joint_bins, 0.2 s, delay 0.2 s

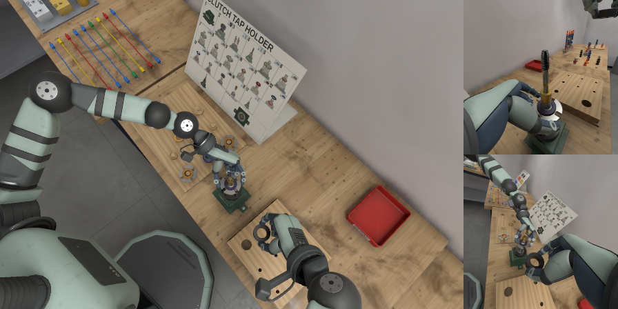R joints 170 66 38 107 54 -50 -55, 403 -253 270, -25 37 -90, 83 56 0, 17, tips 14 19 105, 13 60 105, 5 38 53, -8 37 47. L joints 115 19 56 93 3 -24 -21, 473 -102 125, -48 -51 -71, -72 69 0, 35, tips 12 -6 105, 12 -71 105, 6 -37 53, -8 -35 48. Torso joints 639. Base. Camera 325 -253 847, 28 26 -93, 63 -77 -3

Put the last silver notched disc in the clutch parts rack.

128 128 128 128 128 128 128 5 128 128 128 128 128 128 128 128 128 128 128 128 132 128 130 127 130 125 131 63 128 128 128 128 128 128 128 128 128 128 128 128 128 128 128 128
